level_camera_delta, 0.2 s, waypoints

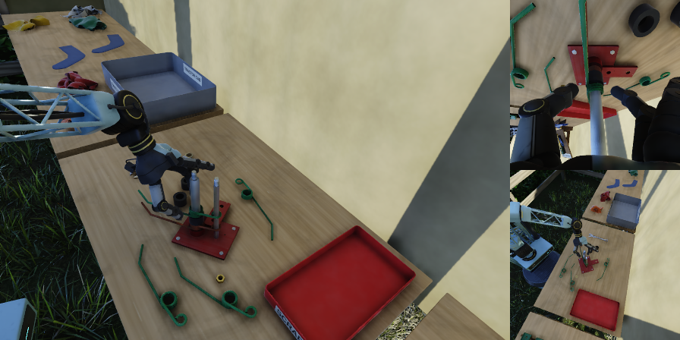R -138 596 567, 48 87 -9, 32 -8 94, 58, tips 0 -42 176, 30 123 158, 0 39 178, -30 125 157. Base. Camera 716, 6 64 77, 100 -9 0

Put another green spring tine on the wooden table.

R523510494500499500501t500500500i500502499m500500500r500500500 B500500500
